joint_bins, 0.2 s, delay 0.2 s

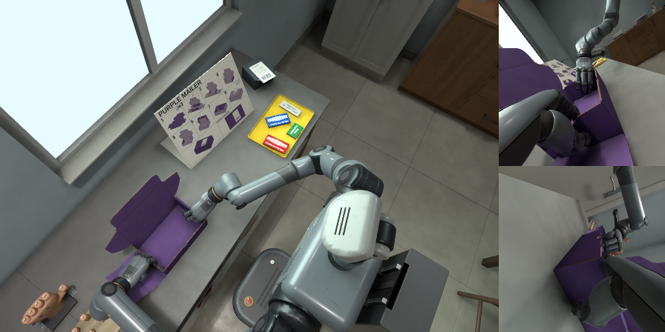R joints 22 38 -57 106 42 -30 -43, 516 14 21, 52 16 -84, -5 99 16, 5, tips 18 35 123, 24 56 124, 6 58 123, -14 58 121. L joints 15 39 -8 81 98 -82 -76, 518 249 38, -2 -37 -93, -18 92 -36, 0, tips 17 -41 123, 24 -54 125, 6 -45 64, -14 -43 56. Torso joints 684. Camera 189 248 1232, 19 -40 -90, -83 -55 6

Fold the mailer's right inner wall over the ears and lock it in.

128 128 128 128 128 128 128 0 128 128 128 128 128 128 128 128 128 128 128 128 127 129 128 130 128 128 129 0 128 128 128 128 128 128 128 128 128 128 128 128 128
